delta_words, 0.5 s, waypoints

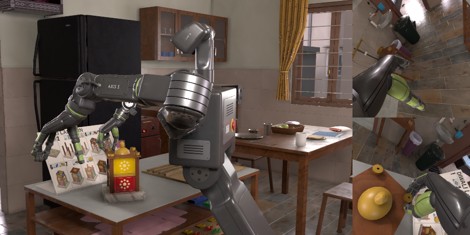R -302 366 1793, 0 100 0, -89 0 -45, 25, tips 14 26 124, 24 67 125, 6 65 125, -10 40 66, -21 39 59. L -308 248 1076, 0 100 0, 95 1 -31, 96, tips 15 12 123, 21 -106 124, 4 -106 125, -13 -107 122, -28 -104 102. Base. Camera 574, 0 12 99, 100 -1 0

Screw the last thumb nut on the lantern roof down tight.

R right 1 down 1 near 1 cw 25 close 21t501506499i500495500m500496500r500500499l500500500 L right 0 B500500500
